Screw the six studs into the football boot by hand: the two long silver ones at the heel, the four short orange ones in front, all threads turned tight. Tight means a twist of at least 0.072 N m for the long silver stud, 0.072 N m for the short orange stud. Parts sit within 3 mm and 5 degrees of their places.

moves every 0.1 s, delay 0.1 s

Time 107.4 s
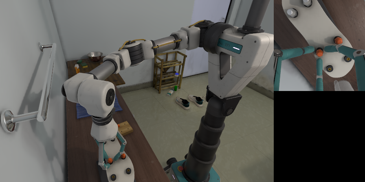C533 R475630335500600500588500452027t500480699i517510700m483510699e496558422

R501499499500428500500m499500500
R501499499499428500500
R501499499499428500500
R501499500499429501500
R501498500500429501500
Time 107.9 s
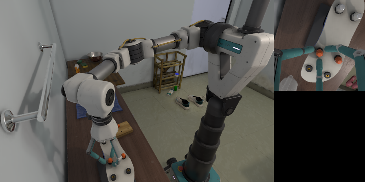C533 R475630335501600500588500548028t500480699i517510700m482510699e496556422

R502499499500428501500
R502499499500428500500
R502499499500428500500
R501499500500429500500
R501499500500429500500
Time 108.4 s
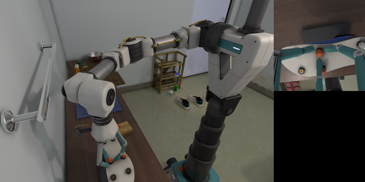C533 R475630335500600500508500600028t500480699i517510700m482510699e496554422

R502499500500428500500
R502499499500428500500
R502499499500428500500
R501499499499429500500
R501499499499429500500
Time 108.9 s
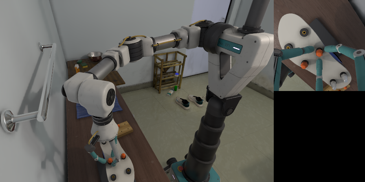C533 R475630335500600500420500561028t500480699i517510700m482510699e496553422

R501499500500428500500
R501499500500428500500
R502499499500430500500t500502500i497498500m502499500
R502499499500440500500t500505500i495497500m506496500
R502499499500452500500m508495500
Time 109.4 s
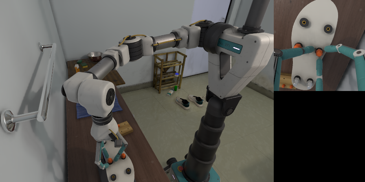C533 R475630335500600500406500467025t500481699i516509700m483510699e495552422

R501499500500470500500t500505500i495497500m504498500
R501499500500487500500t500505500i496498500m503498500
R501499500500505500500t500502499i497498499m503499499
R501499499500522500500t500507497i490494495m511494496
R501499499500541500500t500513494i482489491m519490492
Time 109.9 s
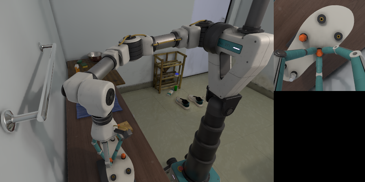C533 R475630335500600500419500442014t500487699i511506700m488506699e495552422

R502499499500556500500t500516494i478488490m521488490
R502499499500566500500m521488490
R502498499501570500500e501505498
R502498499501572500500t500516494i478488490m522487490
R502498499501572500500t500517494i476488489m523486489
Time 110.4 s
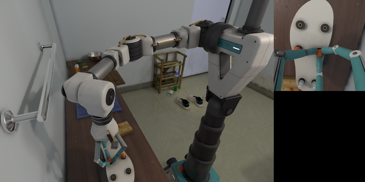C533 R475630335500600500402500519010t500488698i510505699m490506699e496554422

R501498499500573500500
R501498499500573501500
R501498499500573501500
R501498499500572500500
R501498499500572500500
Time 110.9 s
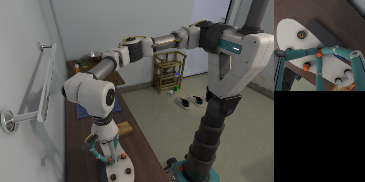C533 R475630335500600500464500593010t500489698i510506699m490506699e496554422

R501498500500573500500
R501498499501573500500
R501498499501573500500
R501498499500573500500
R502498500500573500500
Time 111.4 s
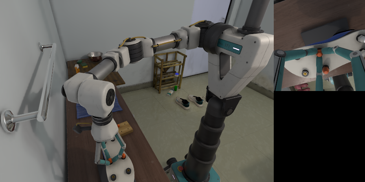C533 R475630335500600500560500580010t500489698i510506699m490506699e496555422

R502498500500572500500i476486489m524485488e501508501
R502498499501572500500
R501498499501573500500
R501498499501573500500
R501498500500573500500
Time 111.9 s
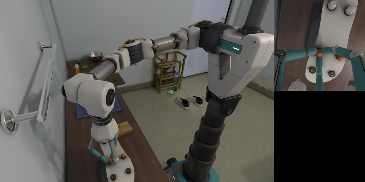C533 R475630335500600500600500492010t500489698i510506699m490506699e496558422

R501498500500573500500
R501498500500573500500
R502499499500571500500
R502498499501561500500
R501498499500549500500t500512496i481491492m518489492
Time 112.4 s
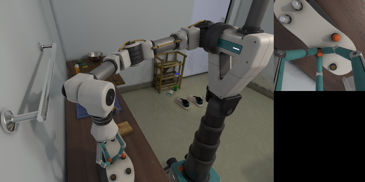C533 R475630335500600500547500412010t500489698i510505699m490506699e496559422

R501498499500532500500t500504499i494497498m506496498
R501498499500519500500t500499500i501500500m500501500
Ri501501500m499501500
Rt500499500i501501500m498501500
Rt500499500i501501500m498501500
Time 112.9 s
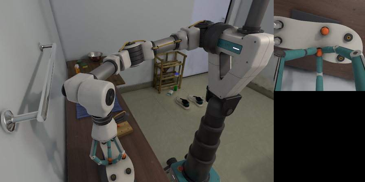C533 R475630335500600500511500401015t500486699i513506699m489507699e496560422

R502499500t500495500i504503500m495502500
Rt500493500i504503500m495503500
Rt500496500
hold
R501499500500492500500i501501500
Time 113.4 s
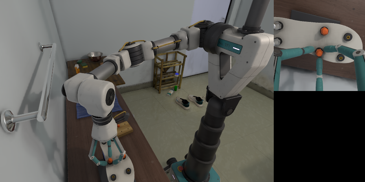C533 R475630335500600500511500401027t500480699i517509699m483510699e496560422

R501499499500480501500t500500501
R501499499500463501500
R502499499500446501500m499500500
R502499499500435500500
R502499499500429500500
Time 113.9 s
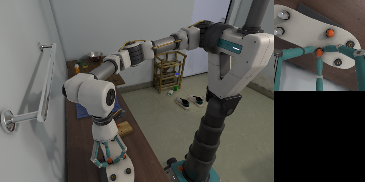C533 R475630335500600500551500414028t500480700i518510699m482510699e496558422

R501499500500427500500
R501499500500426500500
R501499500500426500500
R502499499500425500500
R502499499500425501500
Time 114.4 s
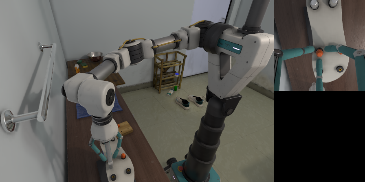C533 R475630336500600500600500499028t500480700i518510699m482510699e496557422

R501499499500425501500
R501499500499426500500
R501499500500426500500
R501499500500426500500
R502499499500425500500
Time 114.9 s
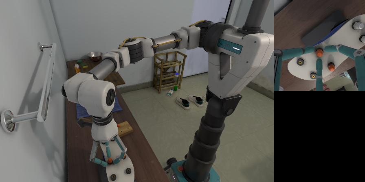C533 R475630336500600500552500585028t500480700i518510699m482510699e496555422

R502499499500425500500
R502499499500426500500
R501499500499426500500
R501499500499426500500
R501499500499425500500
